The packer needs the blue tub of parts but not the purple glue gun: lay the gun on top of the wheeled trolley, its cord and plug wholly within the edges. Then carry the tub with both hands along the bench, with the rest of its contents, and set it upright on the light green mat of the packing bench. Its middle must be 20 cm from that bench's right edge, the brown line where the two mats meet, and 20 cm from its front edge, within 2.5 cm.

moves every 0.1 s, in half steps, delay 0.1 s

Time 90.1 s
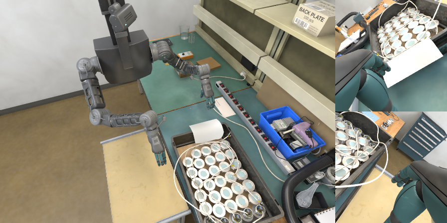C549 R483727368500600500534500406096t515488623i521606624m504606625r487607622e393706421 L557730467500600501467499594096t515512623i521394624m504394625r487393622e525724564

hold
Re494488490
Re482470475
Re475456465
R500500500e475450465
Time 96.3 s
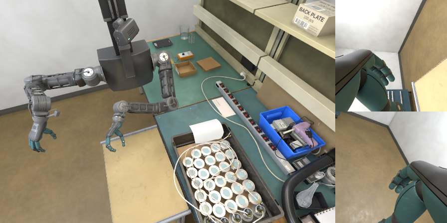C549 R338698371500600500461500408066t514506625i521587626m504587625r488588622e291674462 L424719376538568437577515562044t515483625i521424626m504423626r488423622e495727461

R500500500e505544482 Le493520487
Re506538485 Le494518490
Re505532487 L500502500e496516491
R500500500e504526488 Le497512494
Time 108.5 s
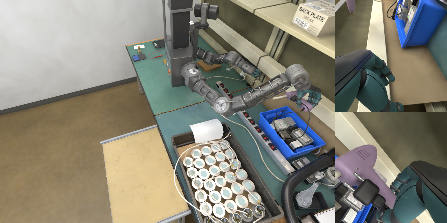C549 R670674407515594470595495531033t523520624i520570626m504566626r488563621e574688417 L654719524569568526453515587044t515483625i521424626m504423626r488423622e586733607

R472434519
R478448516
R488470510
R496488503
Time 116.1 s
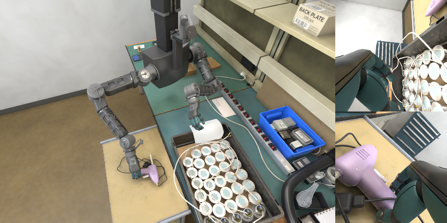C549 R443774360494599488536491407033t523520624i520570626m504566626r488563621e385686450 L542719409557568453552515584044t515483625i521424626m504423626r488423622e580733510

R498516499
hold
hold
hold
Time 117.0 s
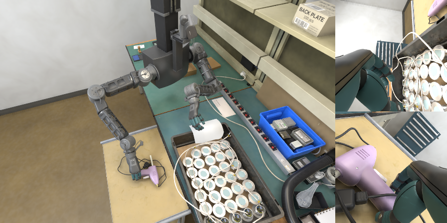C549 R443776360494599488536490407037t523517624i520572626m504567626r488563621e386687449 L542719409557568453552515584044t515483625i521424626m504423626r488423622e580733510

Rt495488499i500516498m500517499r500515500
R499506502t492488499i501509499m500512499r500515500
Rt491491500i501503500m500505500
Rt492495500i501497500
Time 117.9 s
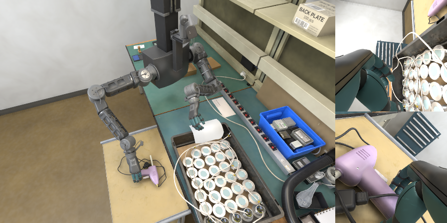C549 R444776360494599488535491407060t512507624i521582625m504582625r488583621e386687449 L542719409557568453552515584044t515483625i521424626m504423626r488423622e580733510

R501456507t501503500 L506500488e514480494
R505430507t503503500 L510500480e515476492
R511414506498502499500t504502500 L513502475502498501500e514472491
R521404499498504495500 L515502472e516464490
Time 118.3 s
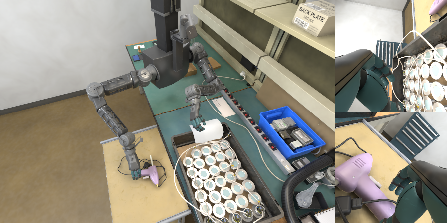C549 R444766361494599487535490407057t513510624i521582625m504582625r488583621e384685453 L543719406557568454552514584044t515483625i521424626m504423626r488423622e582730509

R537410485499510488500 L517502468502498501500e519458490
R557424469500514482500 L517500466e519458490
R571442454499520477500t500501500 L515500467502500501500e515456488
R578454446499522472500 L514500469502500501500e514456489
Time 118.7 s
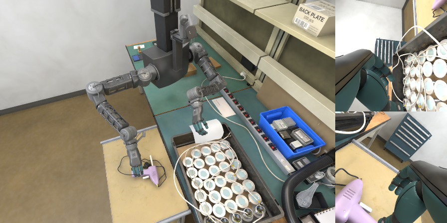C549 R455748356504599487525486404056t515511625i521582625m504582625r488583621e385686451 L547720399557569455551513585044t515483625i521424626m504423626r488423622e586720506

R580462442497522471500 L515500472e512456490
R580466440497522471500 L515502472502498501500e509456491
R582466441497524471500 L515502472e506456489
R581466443497524471500 L513500471e505458491
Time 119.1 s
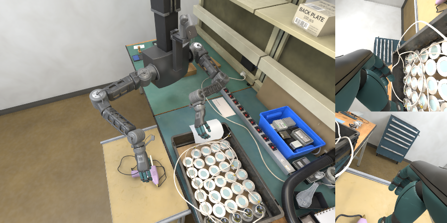C549 R472741344521596483506482402056t515511625i521582625m504582625r488583621e394692439 L550720393558570457549512586044t515483625i521424626m504423626r488423622e588711504

R581466443497524471500 L515500472502500501500e504458493
R580468442497522471500 L513502471e498458490
R580466442497522471500 L513502471e495460488
R581466443497524471500 L513500471502500501500e492460489
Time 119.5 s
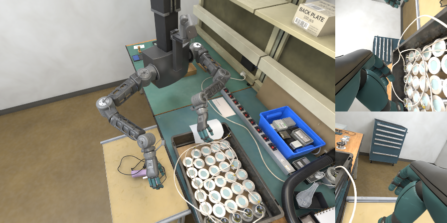C549 R486735334535591478489481402056t515511625i521582625m504582625r488583621e402696431 L553721388558570458549512586044t515483625i521424626m504423626r488423622e588705502

R581466443497524471500 L514500473e493462492
R581466443497524471500 L515500472502498501500e488462492
R581468443496522473500 L515502472e488466494
R580468445498522474500 L513502471e481468488
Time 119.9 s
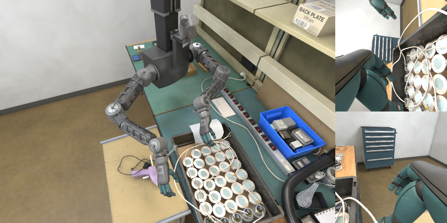C549 R503727322548582470469484406056t515511625i521582625m504582625r488583621e418700422 L556721383558571459548511587044t515483625i521424626m504423626r488423622e587697501

R576468449498522474500 L511502474e483476489
R567474453497520476500 L512500477502500501500e480488490
R548482468498514483500 L508500484e484494492
R522492484
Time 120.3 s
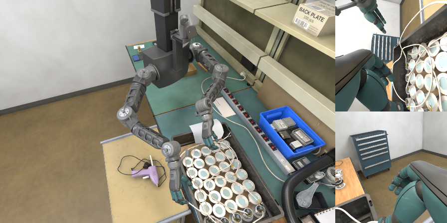C549 R519721311557572461453490412056t515511625i521582625m504582625r488583621e438702415 L558721377558571460548510587044t515483625i521424626m504423626r488423622e582692498

hold
hold
hold
B500500501
B500502506
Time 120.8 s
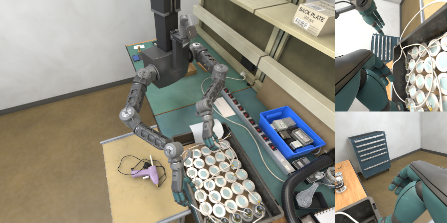C549 R520721310557572460453490413056t515511625i521582625m504582625r488583621e439702415 L558721377558571460548510587044t515483625i521424626m504423626r488423622e582692498

B501504517
B503507531
B504510544
R506500501 B505514556
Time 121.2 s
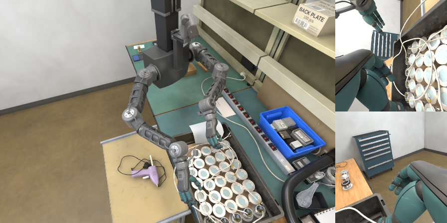C549 R530721312559572463457490411056t515511625i521582625m504582625r488583621e446702413 L566721380559571463544510589044t515483625i521424626m504423626r488423622e585692502

B507516565
B509517573
B510517578
B511518582
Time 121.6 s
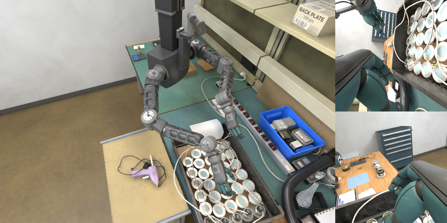C549 R576721324565572474473490404056t515511625i521582625m504582625r488583621e475702408 L600721397565571473528510595044t515483625i521424626m504423626r488423622e597692521

B512518583
B513517582
B513515578
B513513572
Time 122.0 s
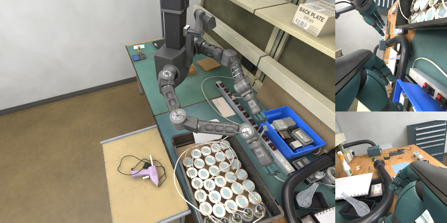C549 R640721354569572491498490401056t515511625i521582625m504582625r488583621e525702410 L643721431570571491503510599044t515483625i521424626m504423626r488423622e610692552

B511509564
B506504555
B501501544
B499500532
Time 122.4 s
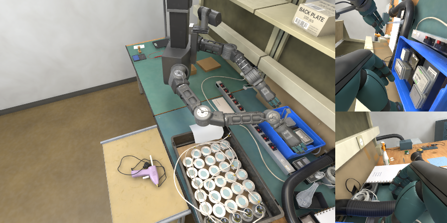C549 R674721378570572502514490401056t515511625i521582625m504582625r488583621e547702414 L665721454570571502487510599044t515483625i521424626m504423626r488423622e612692566

B499500518
hold
hold
hold
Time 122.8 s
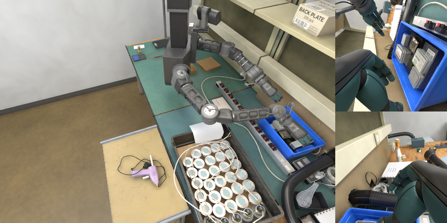C549 R683721388569572506520490403056t515511625i521582625m504582625r488583621e555702416 L670721464570571506481510598044t515483625i521424626m504423626r488423622e610692572

hold
hold
hold
hold
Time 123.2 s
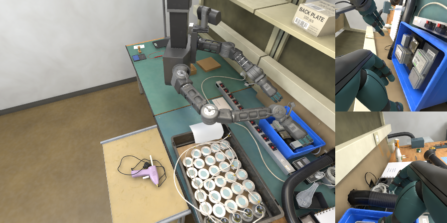C549 R683721388569572506520490403056t515511625i521582625m504582625r488583621e554702416 L670721463570571506481510598044t515483625i521424626m504423626r488423622e610692572

hold
R511518488t500505500i500495500m500495500r500495500 L512520495
R524536474501500503500 L526542489
R534552466502500505500t500505500i500495500m500495500r500495500 L535562484500502500500
R535556466502500505500t500504500i500495500m500495500r500495500 L537566485
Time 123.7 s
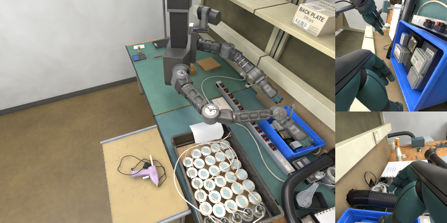C549 R685724385569572507520490403049t515515625i521579625m504579625r488579621e557703418 L672725462570571506481510598044t515483625i521424626m504423626r488423622e609694570

R534564473503500504500t500504500 L535570489
R531568480t500501500i500500501m501500500 L531572493500502500500
R525570491t501510498i500495499m500497499 L525572499
R521570499t500501500i500499500m501500500 L521570502
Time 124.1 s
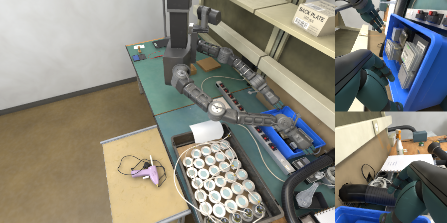C549 R692736380567574508521492402041t515519625i521575625m504574625r488575621e567706426 L679739460570571505482510598044t515483625i521424626m504423626r488423622e605700563

R516560504t500510498i500494499m500496500 L516560504
R512546502t499497501i500501501m500500501 L513546505
R508524502 L508524502
hold
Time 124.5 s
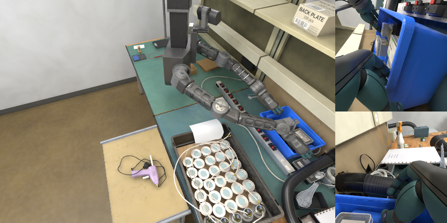C549 R695749380567574508520492402033t515524624i521572625m504572625r488574621e574709433 L683751461570571505483510598044t515483625i521423626m504423626r488423622e601706559

R500500500499500502500i500501500 L500502500
Rt500497500
hold
R500502500
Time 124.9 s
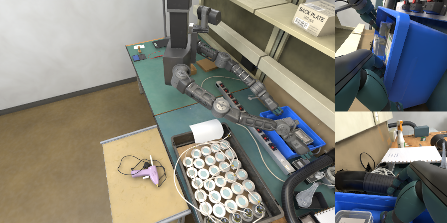C549 R696749380567574508521492402036t516521625i521573626m504573626r488574621e574709434 L683752460570571505483510598045t515483625i521423626m504423626r488423622e601706559

Rt499498500 Li500502500
hold
Rt499505500i500494500m500494500r500495500 Lt500494500i500501500m500506500r500505500
hold
Rt499505500i500494500m500494500r500495500 Lm500506500r500505500
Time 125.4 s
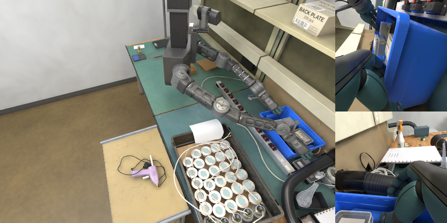C549 R696750380567574508521492402036t516520624i521572626m504572626r488573621e574709434 L683752460570571505483510598043t515482625i521423626m504425626r488424622e601706559

Rt499505500i500494500m500494500r500495500 Lt500495500m500506500r500505500
Rt499504500i500494500m500494500r500495500 Lt500496500m500506500r500505500
Rt499505500i500494500m500494500r500495500 Lt500495500m500506500r500505500
Rt499505500i500494500m500494500r500495500 Lt499495500m500506500r500505500
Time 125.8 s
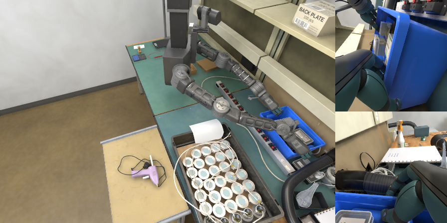C549 R696750380567574508521492402022t516527625i521564626m504563626r488566621e574709434 L683752460570571505483510598032t516475625i521423626m504433626r488431622e601706559

Rt499505500i500494500m500494500r500495500 Lt499495500m500506500r500505500
Rt499505500i500493500m500494500r500495500 Lt500495500m500506500r500505500
Rt499500500i500493500m500494500r500495500 Lt500495500m500506500r500505500
Rt499503499i500497499m500499499r500492500 Lt500495500m500506500r500505500
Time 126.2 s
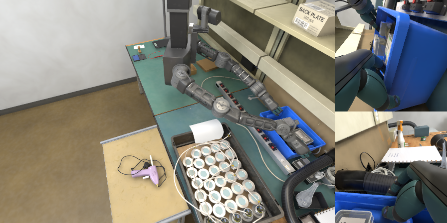C549 R696750380567574508521492402010t516531625i521556626m504555626r488559622e574709434 L683752460570571505483510598021t515468625i521423626m504441626r488438622e601706559

Rt502523492i499487494m500495497r500491500 Lt500495500r500505500
Rt505542479i498478488m501491494 Lt500495500m500501499r500505500
Rt504537482i499479489 Lt500495500r500505500
Rt504534483m500496497 Lt500495500
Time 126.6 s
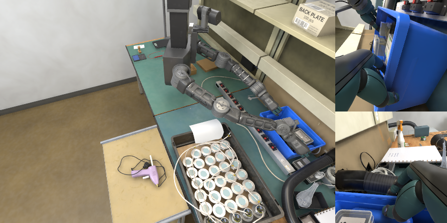C549 R696750380566574508521492402003t516534624i521556626m504549623r488551622e574709434 L683752460570571505483510598015t515463625i521423626m504443627r488443622e601706559

Rt504537480i498473486m500495497 Lt500495498i500504499m500504498r500496499
Rt506541476i500471484m500493496 Lt502479490i500514497m500509496
Rt507544471i499468481m500492495 Lt505462476i500525493m501515492r500497499
Rt507546470i498467480m500491495 Lt507456467i499533489m502519489r500501499
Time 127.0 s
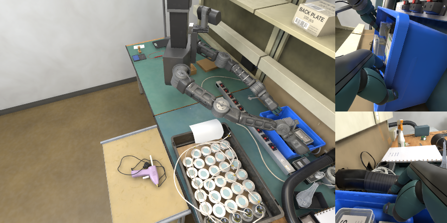C549 R696750380566574508521492402001t516536623i520556626m504549622r488550622e574709434 L683752461570571505483510598008t516456623i521424625m503443626r487441621e601706559

Lt506458469m502520489r501506498
Rt506545470i498466480
Li503527491r501503499
Lm503520489r500501500
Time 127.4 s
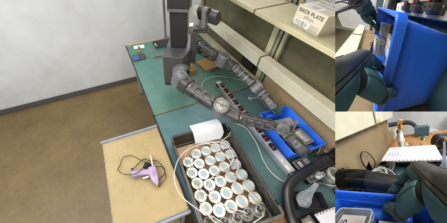C549 R696750380566574508521492402001t516537623i521556626m502549622r488549622e574709434 L683752461570571504484511598004t516454622i518428624m502443626r488443621e602707560

hold
hold
R497480494 L495484497t503460470r500500499
R494460495t505544471i498466479m503490494 L492466498
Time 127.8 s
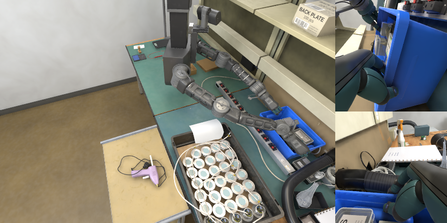C549 R696750380566574508521492402001t516537623i520556626m502549622r488550622e574709434 L683752461570571503484512598004t519454622i520428624m505443626r488442621e602707560

R490436497 L488440501t501460471m500521488r500502499e519466516
R489418499e465472459 L489426503i499527491r501506498
R482404504 L483412507
R471398508 L474406511
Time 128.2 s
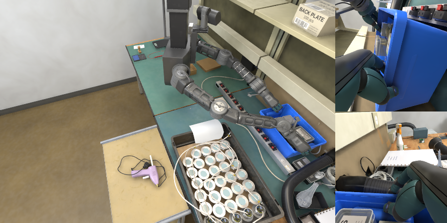C549 R693739381566575508520492402001t516537623i521557626m502549622r488550622e568705426 L680741461570571503484511598004t519454622i520428624m503443626r488443620e607700566

R460402516 L463406519r500503499
R454410524 L456414529
R449422537 L452422540t501461472
R442430547 L447432551e526444563
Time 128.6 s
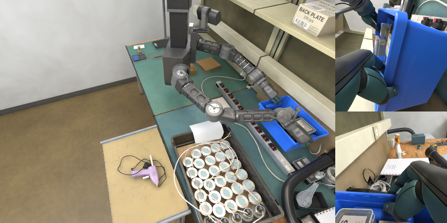C549 R686724384566575508520492402001t516537623i521557626m502549622r488550622e560702420 L673726464570571503485511598004t518454622i520428624m503443626r488443620e611695573

R438440554 L443440558e522434570
R438442556t505544472i498465478m503489493e444482469 L442446560
R441448553e452482475 L446452557t500461472m502522487
R447448547e458484481 L450452553
